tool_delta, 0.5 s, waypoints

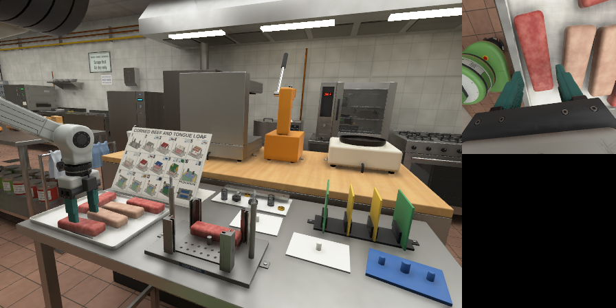R -427 337 648, 0 100 0, 31 0 95, 56. Base. Camera 400, 1 22 98, 100 -3 0

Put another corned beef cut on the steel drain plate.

R486499533500500500460 B500500500
